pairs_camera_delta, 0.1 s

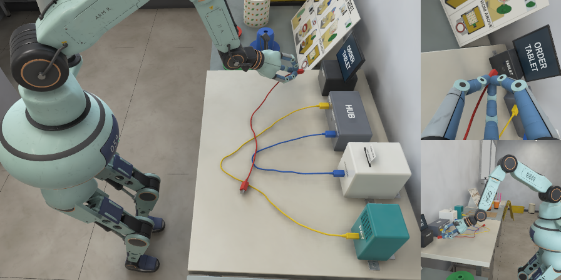R 276 -232 1122, 84 10 53, 47 34 -81, 1, tips 0 -8 147, 6 3 145, -8 7 147. Base. Camera 812, -5 -63 -78

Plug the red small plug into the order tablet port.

position x=+13 y=+4 z=+6 rotation rx=+4.2 ry=+8.5 rz=+12.1 grip=-1 thumb thumb_x=+0 thumb_y=+6 thumb_z=-3 index index_x=-5 index_y=-3 index_z=-3 middle middle_x=+7 middle_y=-6 middle_z=-4 | base forward=+0 left=+0 turn_left=+0.0
